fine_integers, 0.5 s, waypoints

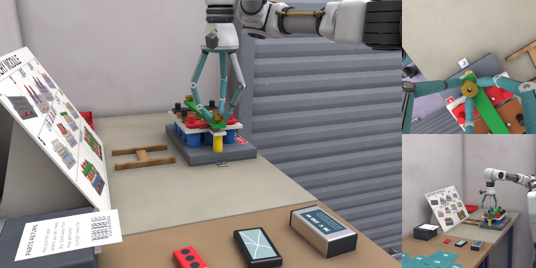R 420 -313 113, 0 0 -100, 45 -90 0, 29, tips 0 -20 198, 18 10 198, -18 12 199. Base. Camera 709 389 320, -31 -90 -31, -94 33 -1
41957,-31311,11321,30537,7170,5,2909,0,-2036,19808,1824,1032,19786,-1814,1156,19874,0,0,0

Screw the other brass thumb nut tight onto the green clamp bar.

41896,-31504,11342,20413,23827,-93,3474,0,-2365,19954,2030,1138,19893,-1979,1234,19899,-7,-13,-1
